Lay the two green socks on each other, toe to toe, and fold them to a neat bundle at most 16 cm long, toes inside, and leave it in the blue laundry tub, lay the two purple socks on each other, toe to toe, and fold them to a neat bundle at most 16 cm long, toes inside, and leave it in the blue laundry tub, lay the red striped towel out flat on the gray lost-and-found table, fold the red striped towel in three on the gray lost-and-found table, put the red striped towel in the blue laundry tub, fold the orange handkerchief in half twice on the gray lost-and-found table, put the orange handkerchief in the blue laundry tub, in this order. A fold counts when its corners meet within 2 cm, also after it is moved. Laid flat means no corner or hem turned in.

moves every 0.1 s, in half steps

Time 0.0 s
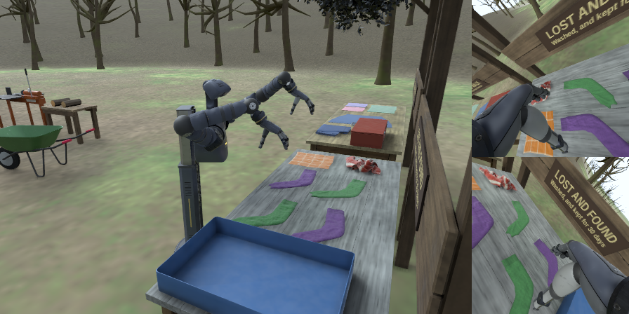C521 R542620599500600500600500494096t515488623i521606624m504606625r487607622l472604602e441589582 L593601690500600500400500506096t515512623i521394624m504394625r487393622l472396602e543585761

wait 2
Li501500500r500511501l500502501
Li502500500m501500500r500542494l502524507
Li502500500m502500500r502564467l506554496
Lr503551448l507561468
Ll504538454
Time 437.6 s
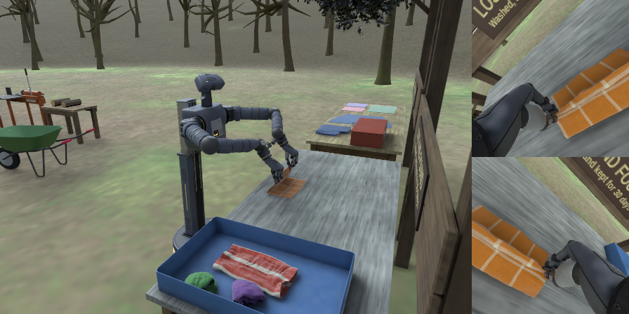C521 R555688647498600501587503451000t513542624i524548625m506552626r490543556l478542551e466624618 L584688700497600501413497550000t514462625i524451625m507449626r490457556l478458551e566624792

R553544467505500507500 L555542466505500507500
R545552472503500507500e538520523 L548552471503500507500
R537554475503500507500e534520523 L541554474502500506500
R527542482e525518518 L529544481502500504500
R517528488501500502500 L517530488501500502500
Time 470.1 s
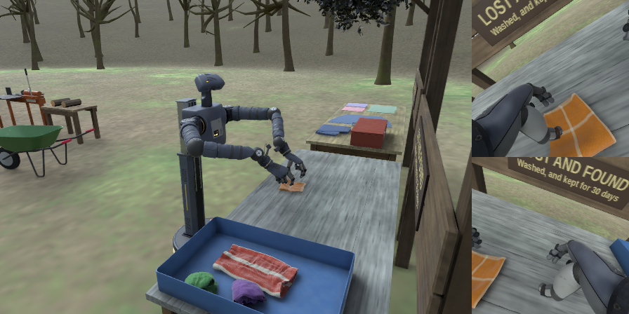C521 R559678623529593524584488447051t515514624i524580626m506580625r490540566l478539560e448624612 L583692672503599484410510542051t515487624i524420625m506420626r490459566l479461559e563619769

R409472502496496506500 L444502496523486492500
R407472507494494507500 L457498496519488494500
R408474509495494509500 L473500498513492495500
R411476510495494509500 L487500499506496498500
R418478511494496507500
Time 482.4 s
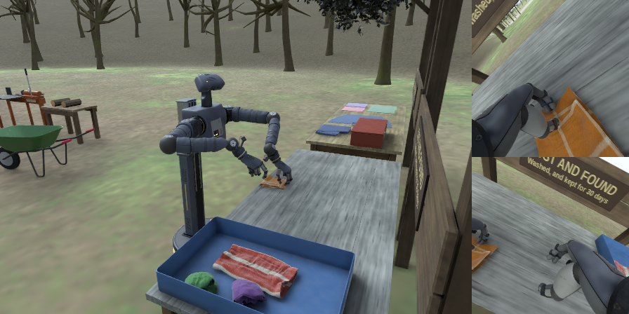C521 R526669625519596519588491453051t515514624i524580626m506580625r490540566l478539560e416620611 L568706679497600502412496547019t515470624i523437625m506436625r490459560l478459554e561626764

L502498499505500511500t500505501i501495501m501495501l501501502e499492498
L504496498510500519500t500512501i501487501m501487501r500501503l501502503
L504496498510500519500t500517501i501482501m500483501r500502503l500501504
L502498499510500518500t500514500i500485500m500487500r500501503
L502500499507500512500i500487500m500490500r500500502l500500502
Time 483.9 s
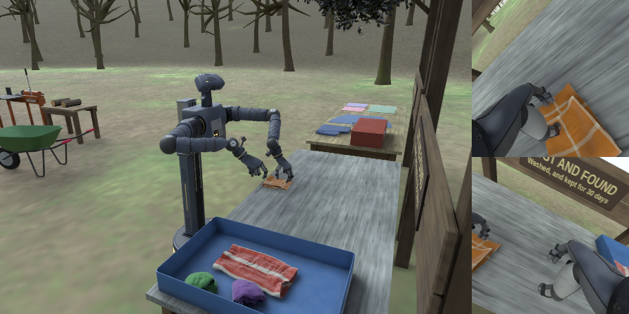C521 R526669625519596519588492453051t515514624i524580626m506580625r490540566l478539560e416620611 L566699680487599508413485547044t516479624i524420625m506419625r490460564l478461558e561620765

L485496506t499510501i500498500m500498501r500500502
L479500511502500506500
L470498517504500509500
L467498519504500509500
L467498519506500508500
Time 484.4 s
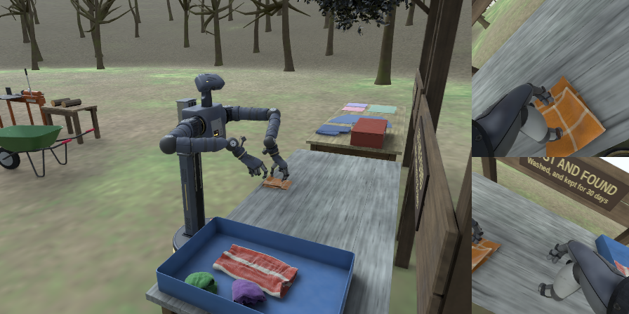C521 R526669625519596519588491453051t515514624i524580626m506580625r490540566l478539560e416620611 L560698683482598509414480546056t515489625i524418625m506417626r490460566l478461560e562620767

L467498519506500508500
L468496518503500507500
L475498513502500506500
L484500509504500505500
hold
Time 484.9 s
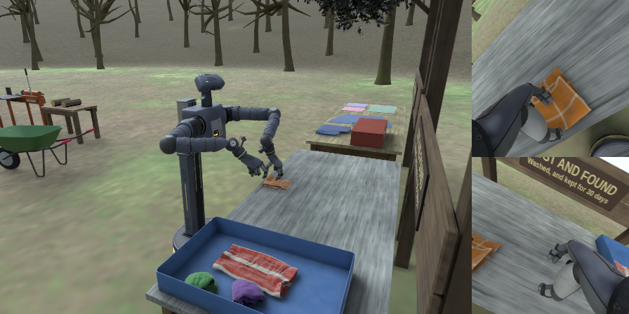C521 R526669625519596519588491453051t515514624i524580626m506580625r490540566l478539560e416620611 L551698688475596513415472545056t515489625i524418625m506417626r490460566l478461560e562620768

hold
L500500500
Le499492498
hold
hold
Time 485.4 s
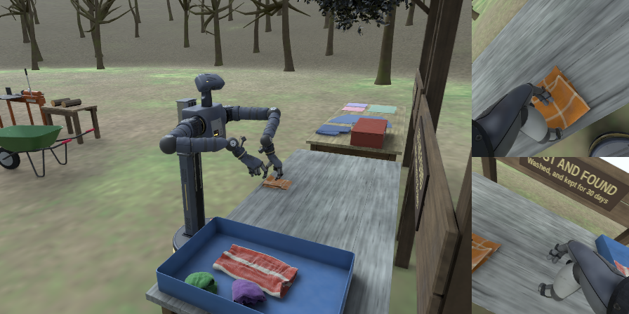C521 R526669625519596519588491453051t515514624i524580626m506580625r490540566l478539560e416620611 L551698688475596514416472545056t515489625i524418625m506417626r490460566l478461560e562619768

L508506499494500492500
L514516498491500484500
L513520499493500488500
L506520498495500493500
L502518499498500494500
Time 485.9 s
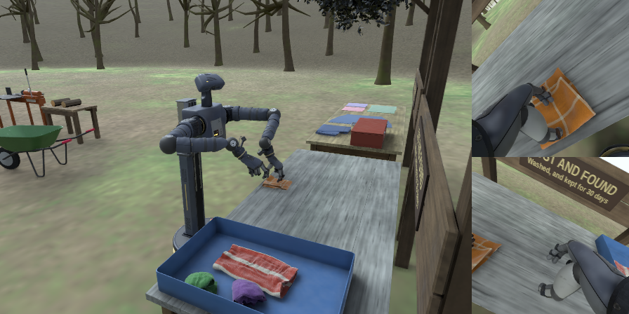C521 R526669625519596519588491453051t515514624i524580626m506580625r490540566l478539560e416620611 L554702687483598509414481547056t515489625i524418625m506417626r490460566l478461560e562621768

L502514499
L509508496
L518502492
L521500489
L523500488
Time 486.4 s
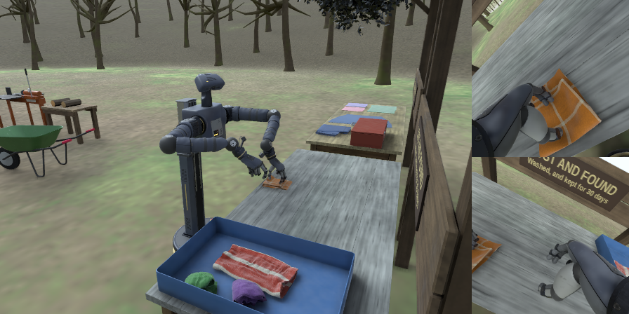C521 R526669625519596519588491453051t515514624i524580626m506580625r490540566l478539560e416620611 L557704686485598509413483547056t515489625i524418625m506417626r490460566l478461560e562622767

L523500488
L522500486e498496494
L523500488
L522500491
L513500495
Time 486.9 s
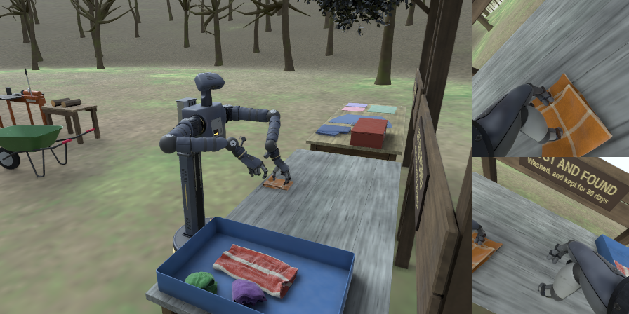C521 R526669625519596519588491453051t515514624i524580626m506580625r490540566l478539560e416619611 L563704682485598509413482547056t515489625i524418625m506417626r490460566l478461560e561623765

hold
hold
hold
L498486501
L496474502
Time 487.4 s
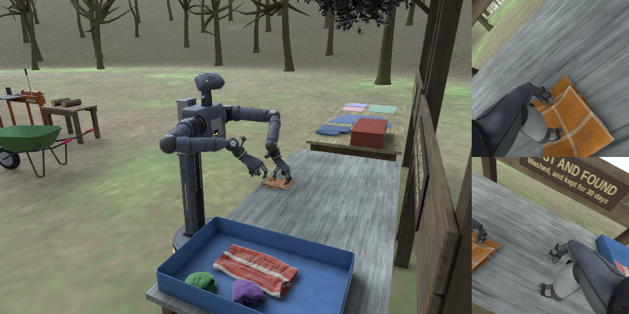C521 R526669625519596519588491453051t515514624i524580626m506580625r490540566l478539560e416619611 L564703682485598508413483547056t515489625i524418625m506417626r490460566l478461560e562622765

L482478510
L467488519
Re501500502 L460496524e504490509
L461502521e502494504
Re500506500 L475510513501500502500e501502502
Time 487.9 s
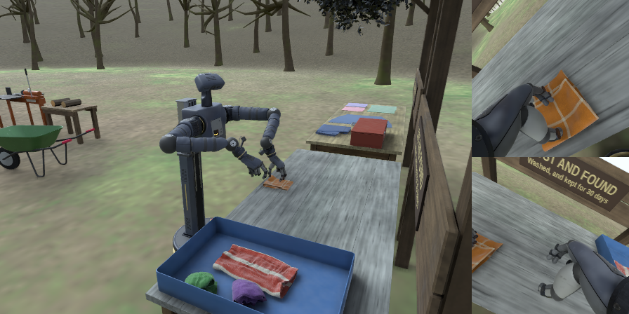C521 R526669625519596519588491453051t515514624i524580626m506580625r490540566l478539560e416619611 L556700687485599508413483547056t515489625i524418625m506417626r490460566l478461560e562620768

L489518505
L498520501
L504516498
L517510493
L531504485
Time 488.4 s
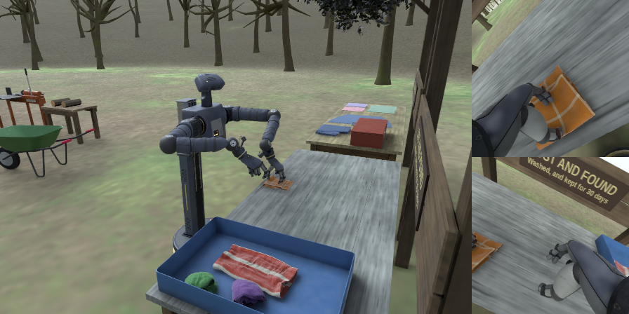C521 R526669625519596519588491453051t515514624i524580626m506580625r490540566l478539560e416619611 L555704687484598509413482547056t515489625i524418625m506417626r490460566l478461560e562622767

L538500477
L542500476
L543500478e496500484
L538500482
L521500489
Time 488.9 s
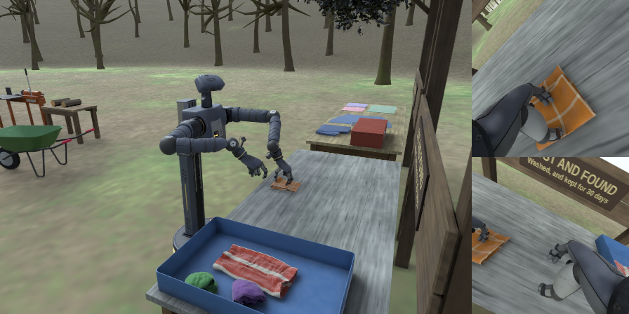C521 R526669625519596519588491453051t515514624i524580626m506580625r490540566l478539560e416621611 L567704681484598509413482547055t515489625i524418625m506418625r490460566l478461560e561623764

hold
hold
hold
R505504502499496498500t500506500i500495500m500495500 L501494502
R510508504497490497500 L501488502
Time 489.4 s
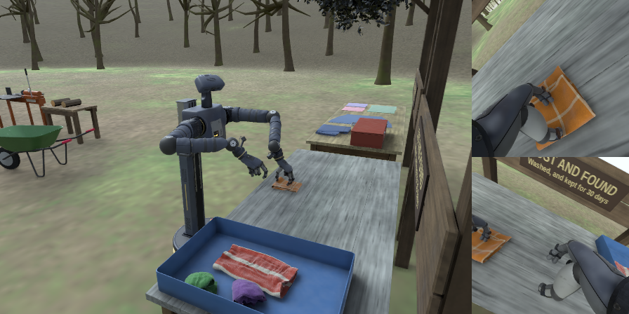C521 R526669626520596519589491454050t515515624i524579626m506580625r490540566l478539560e416621611 L567704680484598509413482547056t515489625i524418625m506417625r490460566l478461560e561623764

R519516509494482496500t500506500i500495500 L500478500
R527522512493474494500t500504500i500496500m500496500 L502470499498500501500
R531524513492470492500t500508499i500495499r500500499l500500499 L513468501494498501500
R531524513492468492500t500501500i500498500r500500501l501500500 L525474502488498503500
R532526515492468492500t500507499i500495499m500496499r500500499l501500499 L536482504483498505500
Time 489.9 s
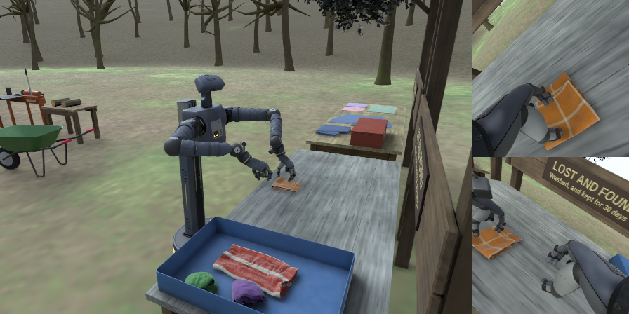C521 R533675628521596518596483478033t515524624i524572625m506573625r490540565l479539559e422622610 L570696680483599504413483547056t515489625i524418625m506417625r490460566l478461560e562620768

R532526515492468492500t500497500i500501500m500499500r500500501l500500501 L545488505477496508500
R530526515492468492500i500501500 L553492506475496508500
R530526515492468492500t500496501 L554494505475496508500e509512546
R532526515490468491500e539510501 L552492504475496508500
R532526515490468491500 L547492504477498508500
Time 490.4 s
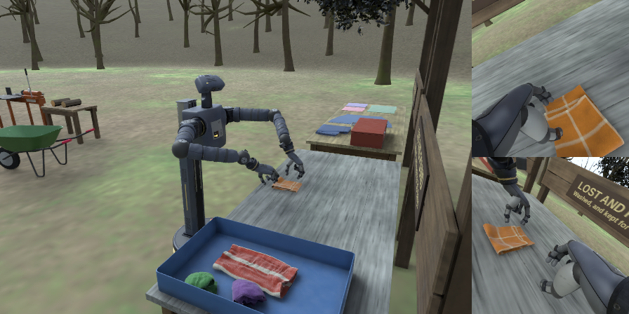C521 R542683632522596517597476509035t515521624i524572625m506572625r490540566l478539560e432625610 L584694680476595481413487547056t515489625i524418625m506417625r490460566l478461560e565624779

R533524516492468491500 L536494504482498503500
R535526522494468492500 L523498503488498503500
R539524529497470493500 L512498502
R541524535497472493500 L503500501498500501500
R542522538498474490500
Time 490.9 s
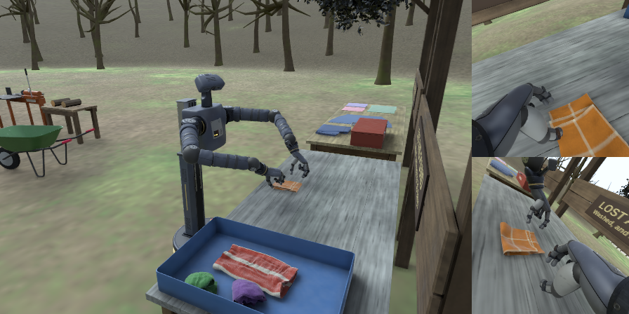C521 R553689639524595519588470538035t515521625i524572625m506572625r490540566l478539560e444635612 L589693681474592472412490547056t515489625i524418625m506417625r490460566l478461560e565626783

R543522540498474490500
R544522542499474492500
R544522542499474492500e556532524
R542522538499476492500
R539520536499478492500
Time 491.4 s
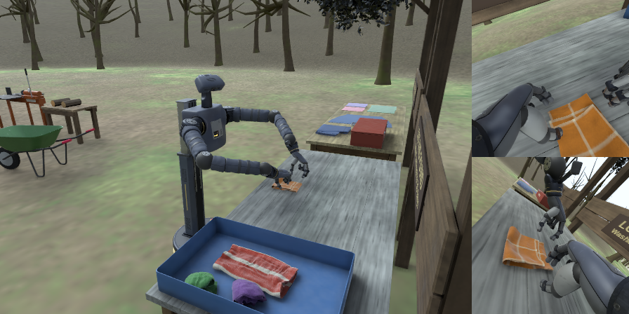C521 R565696651526593524573464558035t515521625i524572625m506572625r490540566l478539560e459645619 L589693681474592472412490547056t515489625i524418625m506417625r490460566l478461560e565626783

R529514527499484494500
R516510517498490496500
R508504508
R502502504500498500500
hold
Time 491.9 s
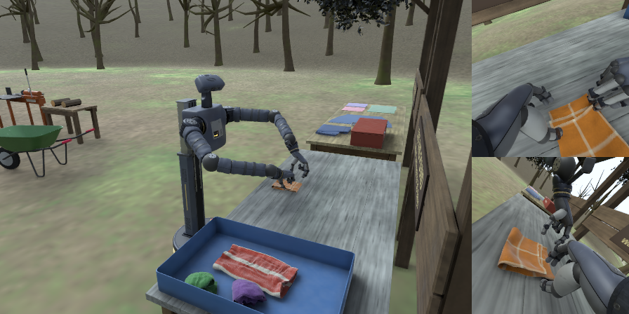C521 R569698655527593526567463565035t515521625i524572625m506572625r490540566l478539560e465649623 L589693681474592472412490547056t515489625i524418625m506417625r490460566l478461560e565626783

hold
R498502501503500497500 L497500503498504496500t500495500i500504500m500504500
R498504501506500493500 L495498509499510494500i500505500m500505500
R495508504509502492500 L493498514498516490500t500499500i500501500m500502500
R494510507511502489500 L490498517496522486500t501491499i500504500m500504499r500500499l500500499
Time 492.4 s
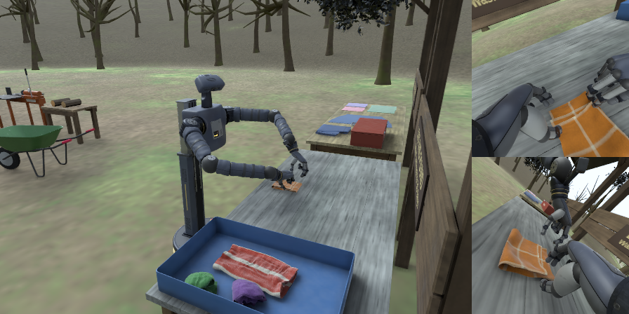C521 R569699656531590530565457563035t515521625i524572625m506572625r490540566l478539560e464652623 L589692682476593472416494553048t515485625i524422625m506421626r490460566l478461560e565626786

R496510506509500490500 L489498524497526484500t500498500i500502500m500502500r499500500
R497506503508500492500 L487496525497528482500t500492499i500505500m500505499r500500499
L489496524495530483500t499503500i500500501m500500501r500500501l501500500
R498502501 L487498525495530483500i500499500m500499500
L487498525497528482500
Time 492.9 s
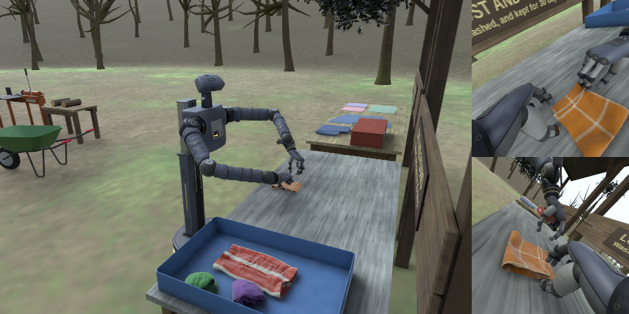C521 R569700657536587535563450560035t515521625i524572625m506572625r490540566l478539560e461657624 L586692689485595474433510574043t515482624i524424626m506424625r490460566l479461559e566626796

L487498525497528482500e498486531
L488498523495530483500
L488500523494528485500t500496500i500504500m500504500
L484504520492528486500t501494500i500502500m500502500r500500499
L482508514490528487500t502482497i499508499m500508498r500500497l500500498
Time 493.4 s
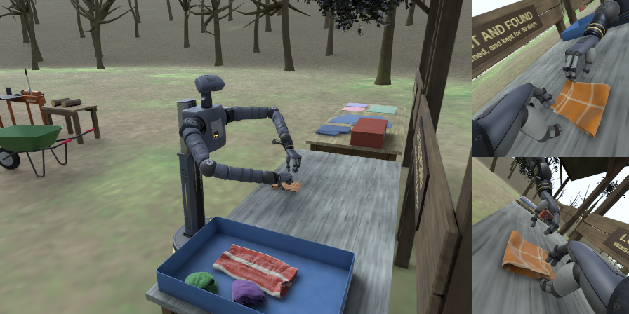C521 R569700657536587534563450560035t515521625i524572625m506572625r490540566l478539560e461657624 L582692695494596472458523588040t515480624i524426625m506425625r490460566l479461559e565624804

L482508510489526489500t500497500i500502500m500502500r500500499l500499500e499486507
Re502494499 L485508506490524491500t501487497i499508499m500508498r500499498l500500499e498506512
L487510505488522492500t499508501i501499500m500499501r500500502l500500501e494548522
L483514507488524492500m500498501
L483508507487528490500t499509502i501496501
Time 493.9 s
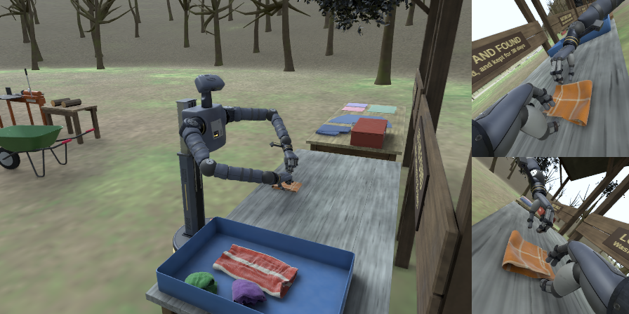C521 R569700657536587535563450560035t515521625i524572625m506572625r490540566l478539560e461656624 L578694697495593463482536592031t515475624i524429625m506429625r490460566l479461559e563631810

L482510510487530490500
L482510508485530489500
L482512508485528489500
L485510506485526491500
L489506505488520492500
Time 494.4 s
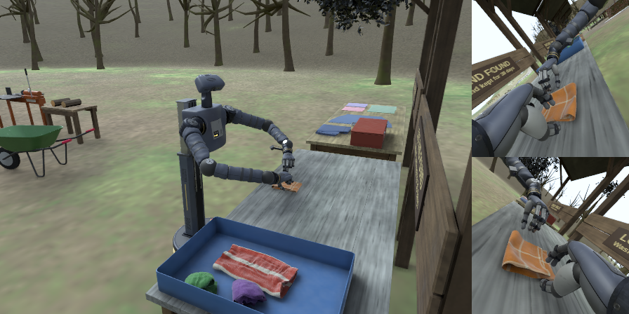C521 R569700657536587534563450560035t515521625i524572625m506572625r490540566l478539560e461656624 L573697699492588453509548587036t515479625i524428626m506428625r490460566l479461559e556652815

L493504503493512494500
hold
hold
R500500500501500497500t500501500i500499500m500499500
R501502502507498491500 L502498499503496501500
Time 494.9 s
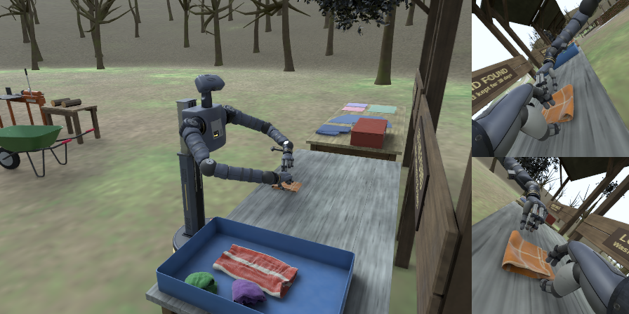C521 R569700657537586535562450560035t515522625i524572625m506572625r490540566l478539560e461656624 L573698699491587451515550585036t515479625i524428626m506428625r490460566l479461559e555655815

R501506502515498485500 L506496498507490501500
R503506503517500484500 L510492493513484501500
R507506506513502486500 L512488493518478501500
R510504509508502492500 L516486491520474500500
R509500511e508516514 L517486493518472501500e531396471
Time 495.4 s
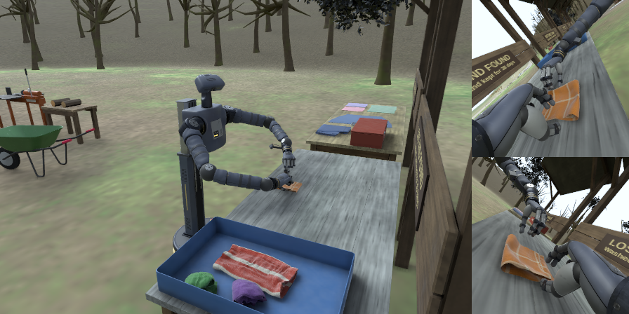C521 R570702659546577544556436553034t515522625i524571625m506571625r490540566l478539560e461665629 L576696698498592461500539592036t515479625i524428626m506428625r490460566l479461559e560642813

R509498511 L517484493518472501500e524402470
R510500513 L515486494519474503500
R509500511 L514488492519474503500
R509498511 L520486491519472503500
R510498513 L519486490519470503500
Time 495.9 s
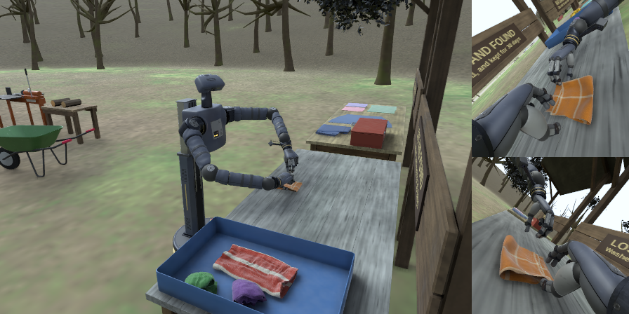C521 R573701662546577544556436553034t515522625i524571625m506571625r490540566l478539560e463666631 L580692696503597478476522594036t515479625i524428626m506428625r490460566l479461559e564626805

R509496511 L517488484519470503500
R507496506 L517492480520472507500
L515496474519472509500
R500500500 L513500470518474512500
L513502469518474512500
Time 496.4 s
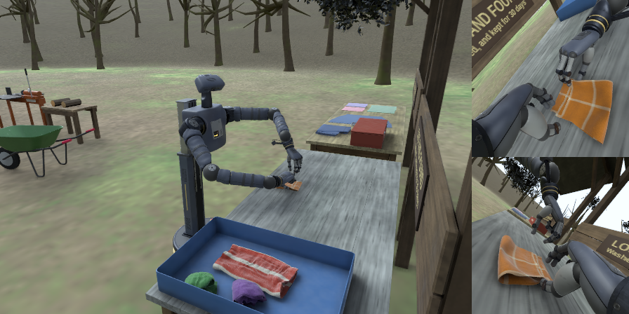C521 R575701663546577544556436553034t515522625i524571625m506571625r490540566l478539560e464666632 L585691691499600496450503587036t515479625i524428626m506428625r490460566l479461559e566624792

L515502468518472512500
L515502468518472512500
L513502470518474512500
L513502469516474513500
L512506467516472513500
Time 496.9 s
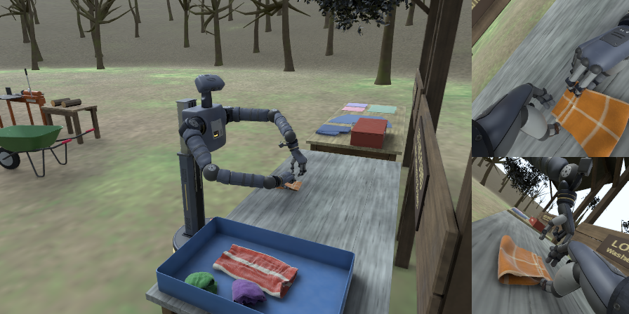C521 R575701663546577544556436553034t515522625i524571625m506571625r490540566l478539560e464666632 L588691683486598511430482570036t515479625i524428626m506428625r490460566l479461559e564623772

L507514465515472511500
L502518460512472512500
L498522460510474513500
L497520467508478509500
L499514477505484507500
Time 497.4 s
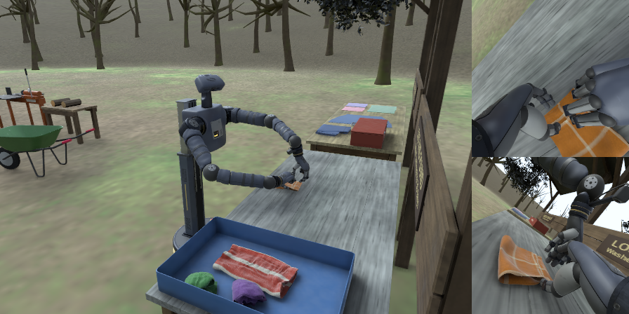C521 R575701663546577544556436553034t515522625i524571625m506571625r490540566l478539560e464666632 L588696673470594517419466547036t515479625i524428626m506428625r490460566l479461559e555628751

L499508487502492504500
hold
hold
hold
hold
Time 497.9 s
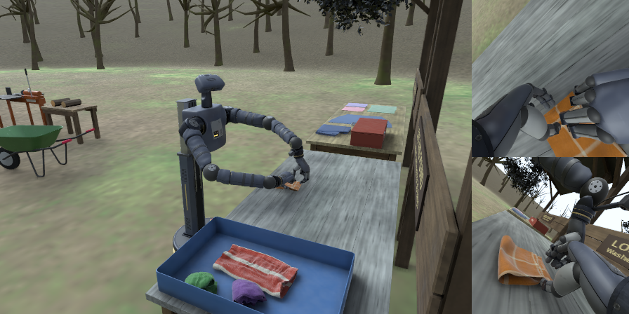C521 R575701663546577544556436553034t515522625i524571625m506571625r490540566l478539560e464666632 L588697671468593517418464544036t515479625i524428626m506428625r490460566l479461559e553629748

R501500502497498503500 L502498504496498502500
R503500503492496508500 L503498507493494503500e512490523
R504500505486496513500 L504500516484490504500
R505502507480496519500 L507500521479486507500
R505502507477494523500 L508500525475486508500
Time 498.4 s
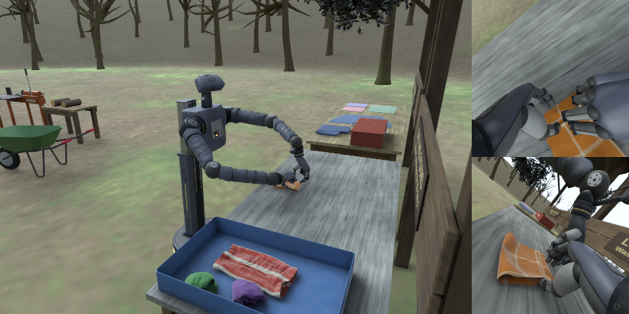C521 R575701664539583539559445559034t515522625i524571625m506571625r490540566l478539560e468661630 L589697673465593507416465543036t515479625i524428626m506428625r490460566l479461559e558628757

R506502508475494524500 L506500524475484507500
R505504507476496521500e535448496 L506500524475484508500
R505504507478496520500 L504498520477486508500
R504502505483498516500 L504498516483490505500
R502500504489498509500t500505499i500497500m500497500 L502500510489494505500
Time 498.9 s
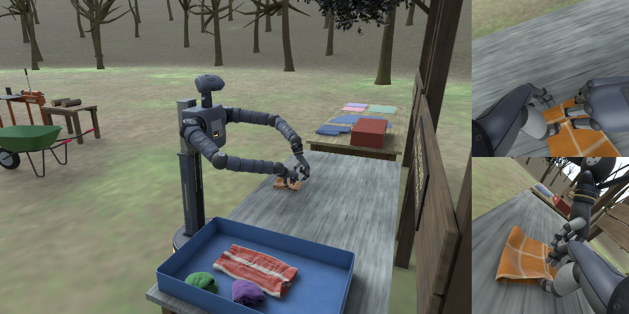C521 R576703665518596520565473571034t515522625i524571625m506571625r490540566l478539560e477648630 L590697678460589480413469538036t515479625i524428626m506428625r490460566l479461559e563631773

R497502499495498504500t500506499i500496500m500496500 L500500504494496502500
Rt500505500i500496500m500496500
R497500497i500496500m500496500 L500500500
R497500497t500503500i500496500m500496500
R497500497t500504500i500496500m500496500
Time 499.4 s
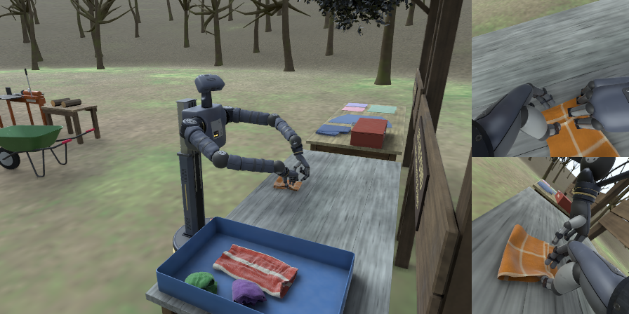C521 R575703665516597518565475572022t515528624i524565625m506565625r490540566l478539560e477647630 L590697679459588477412469537036t515479625i524428626m506428625r490460566l479461559e564631775

R497500497t500504500i500496500m500496500
Rt500503500i500496500m500496500
R498500496t500504500i500495500m500496500
R497500497t500504500i500495500m500496500
R497500497t499504500i500495500m500496500
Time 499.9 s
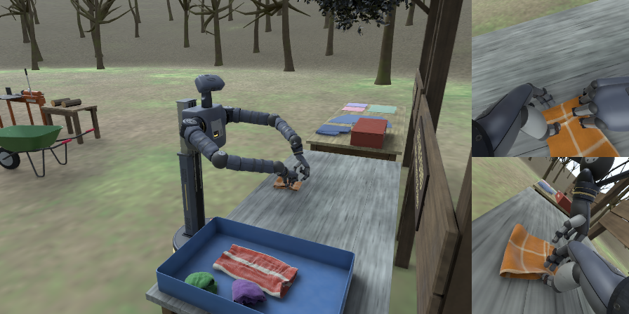C521 R574703664516597518565475572009t516534624i524558625m506559625r490540566l478539560e476648629 L590697679459588477412469537036t515479625i524428626m506428625r490460566l479461559e564631775

Rt499504500i500495500m500496500
R497498497t500504500i500495500m500496500
R497500497t500504500i500495500m500496500
R497500497t500505500i500495500m500496500
Rt500505500i500494499m500495500
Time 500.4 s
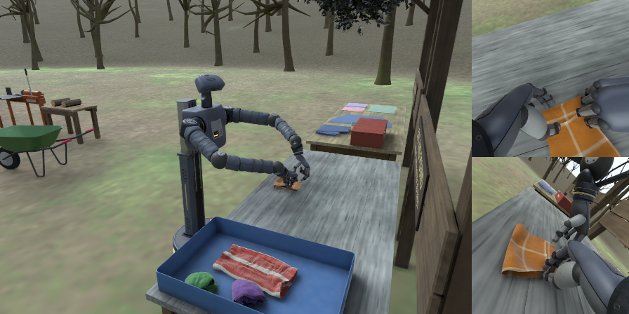C521 R574703663516597518565475572000t515539625i524552626m506553625r490540566l478539560e476648629 L590697679459588477412469537036t515479625i524428626m506428625r490460566l479461559e564631775

Rt500506500m500495500
Rt500507499m500494499
Rt501510497i498495498m500496498r500500499l501500499
Rt503525489i496488495m499488493r500500497l501500498
Rt505538480i493482491m498482488l501500497
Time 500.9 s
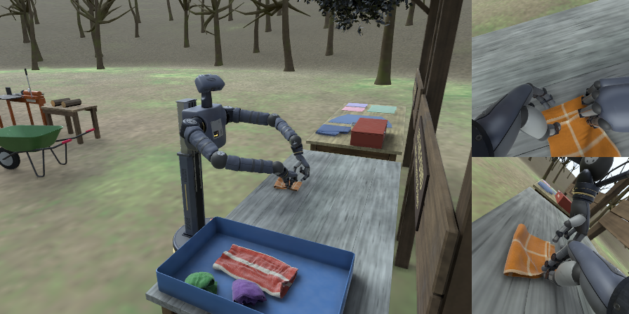C521 R574703663516597518565475572000t514540625i525548625m507551626r490540565l479539559e476648629 L590697679459588477412469537036t515479625i524428626m506428625r490460566l479461559e564631775

Rt506542476i492480490m497480487r500500497
Rt506541477i492483491r500500497l501500497
Ri492482491r500500497
Rr500500497l501500498
R500496500503500497500r500500497l500500498
R499490498508500492500l500500498
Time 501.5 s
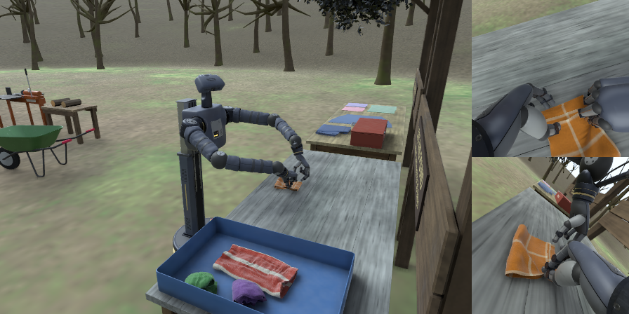C521 R574703663517597519564474572000t514541625i524546624m507551626r490540560l479539554e475648628 L590697679459588477412469537036t515479625i524428626m506428625r490460566l479461559e564631775

R498484494516500487500r500501497l500500498
R498480494522500480500l500501498
R497476493524500479500
R497476493524500479500r499501499l500501499
R500484496519500483500l500501499
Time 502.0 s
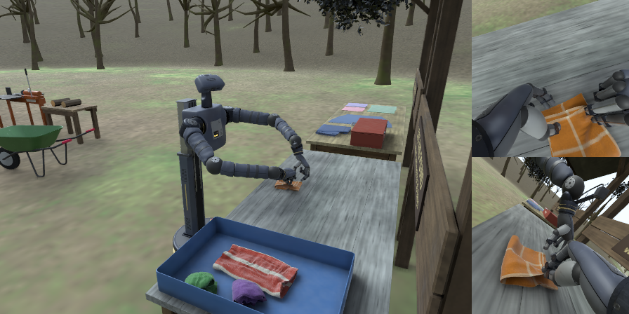C521 R574697662533587537558451565000t514541625i524546624m507551626r490541557l479540552e469656628 L590697679459588477412469537036t515479625i524428626m506428625r490460566l479461559e564631775

R499490498512500488500r499501499
Rr500502499l500501499
hold
Rl500501500
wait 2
R504500498
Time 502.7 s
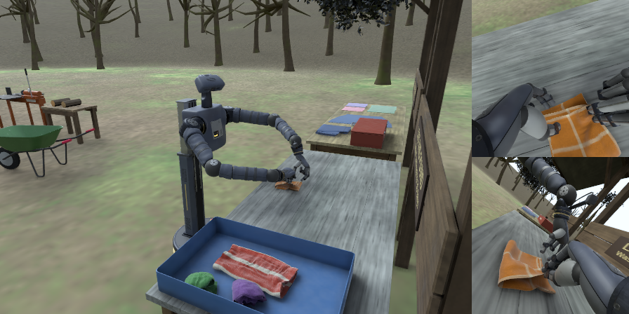C521 R574695662537583541555444562000t514541625i524546624m507551626r490543556l478542551e467659629 L590697679459588477412469537036t515479625i524428626m506428625r490460566l479461559e564631775

R507498497
R514498496500498500500
R517500495500496500500
R518500492
R519500494500498500500
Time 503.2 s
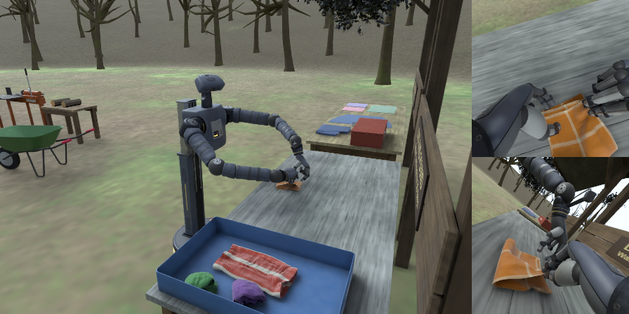C521 R578695660537583542554444563000t514541625i524546624m507551626r490543556l478542551e472658631 L590697679459588477412469537036t515479625i524428626m506428625r490460566l479461559e564631775

R514500496
R509500496500498500500
hold
hold
hold
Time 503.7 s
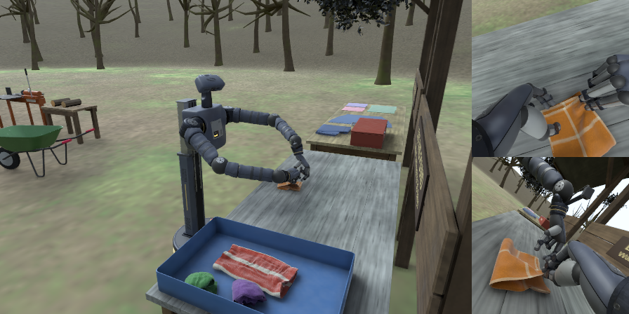C521 R580695660536583543553444564000t514541625i524546624m507551626r490543556l478542551e476657634 L590697679459588477412469537036t515479625i524428626m506428625r490460566l479461559e564631775

R502502499 L499500503499500498500
R507504497498500501500 L497500508498498496500
R513506495497498503500 L497498514498496494500
R515508494497498503500 L497498519497496493500
R514512492496498502500 L494498522496496491500
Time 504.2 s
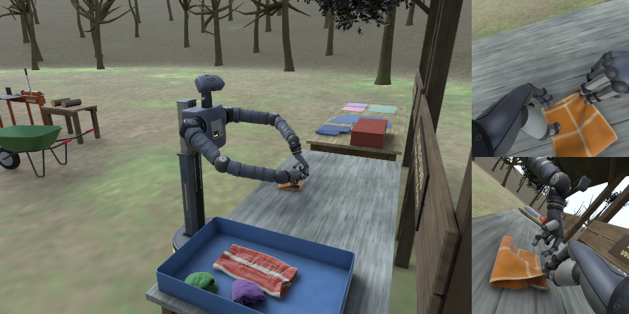C521 R582697658534584542554446565000t514541625i524546624m507551626r490543556l478542551e480656636 L590697681463589474410474536036t515479625i524428626m506428625r490460566l479461559e564630779

R510516493 L493498520496496491500
R505520496 L495498513497496493500
R502522495 L495500509
R501518497 L498500505
R501510497
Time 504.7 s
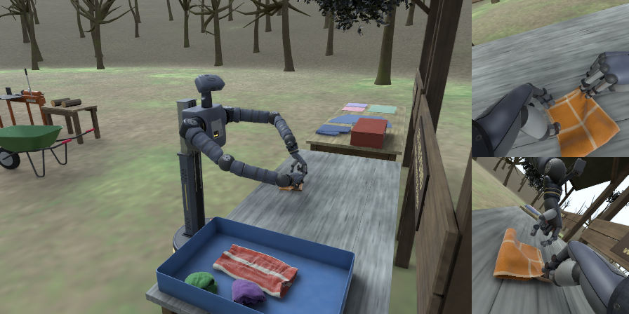C521 R584702657534585541553447566000t514541625i524546624m507551626r490543556l478542551e485656641 L589696685469591471408479534036t515479625i524428626m506428625r490460566l479461559e565629784

R502504499
hold
hold
hold
R501500502497500503500t506536480i494487493m498484489
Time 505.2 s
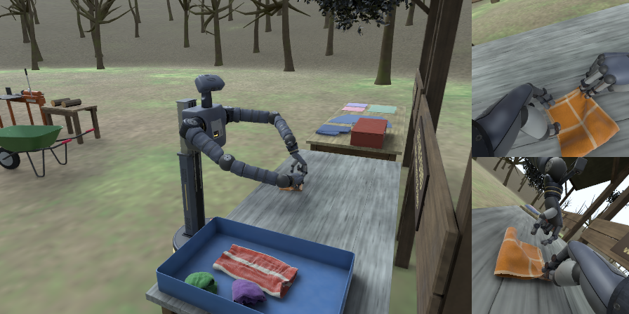C521 R584703657534585541553447566000t514541625i524546624m507551626r490543556l478542551e485656642 L589696685469591472408479534036t515479625i524428626m506428625r490460566l479461559e565629784

R503500503494500507500t503516492i499504500m499498495r500498503l500500502
R503498503492500506500t502490499i501520503m500514499r500499505l501497505
R503496503490500507500t501480500i501521501m500518500r500498506l501497507e503482492
R503496503491500508500t501476501i499521499m500519501
R503498503492500508500t500486501i499511499m500510501r500500502l500500504
